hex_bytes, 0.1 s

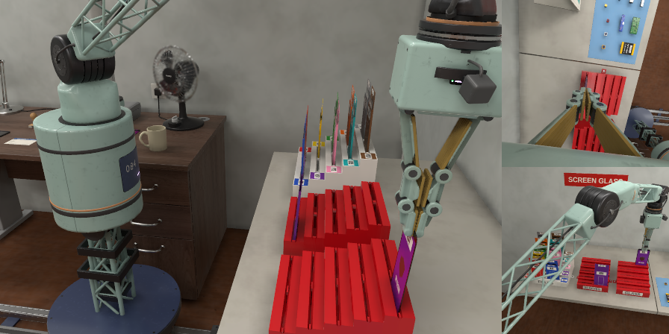R 228 300 500, -5 100 1, -99 -5 16, 0. Base. Camera 535, 0 40 91, 100 0 0

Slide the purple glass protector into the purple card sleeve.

8028036FC800800800FFF800800800
